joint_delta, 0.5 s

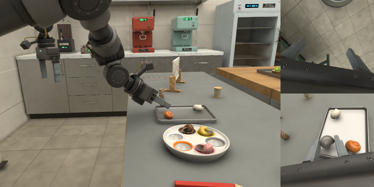R joints -58 143 34 105 -46 -39 -4, 672 -438 36, 74 -36 -57, -44 -90 0, 37. L joints 143 -10 -131 100 -30 43 -156, 457 -22 115, 0 0 -100, 0 100 0, 110. Torso joints 589. Camera 112 -851 269, 70 66 -27, 68 -73 -2

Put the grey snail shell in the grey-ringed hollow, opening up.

R579467490510428564210499 L500499500500500500500500
